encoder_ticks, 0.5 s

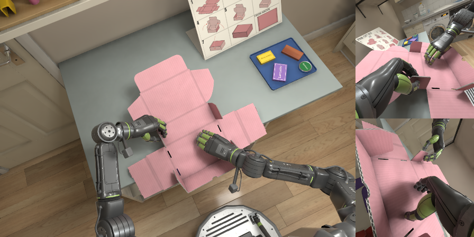R joints 20 27 -50 119 0 -56 14, 466 -33 872, 51 -2 -86, 64 68 37, 76, tips 15 2 124, 21 92 126, 4 92 125, -12 94 122, -28 93 108. L joints 61 28 -43 61 99 -85 -47, 548 130 961, -23 -26 -94, -28 94 -19, 8, tips 15 -38 123, 21 -60 124, 4 -62 125, -13 -63 122, -28 -64 110. Torso joints 440. Base. Camera 215 115 1867, 38 -8 -92, -40 -91 -9
2281,2357,1481,3398,2044,1416,2212,76,15,2,124,21,92,126,4,92,125,-12,94,122,-28,93,108,2739,2361,1562,2741,3170,1077,1508,8,15,-38,123,21,-60,124,4,-62,125,-13,-63,122,-28,-64,110,440,0,0,2048

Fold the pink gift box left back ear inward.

2276,2362,1481,3383,2043,1435,2211,79,14,-3,124,21,92,126,4,90,126,-12,94,121,-28,95,108,2741,2357,1560,2736,3168,1078,1508,0,19,-70,106,20,-41,116,5,-51,120,-12,-54,119,-28,-60,110,439,0,0,2048
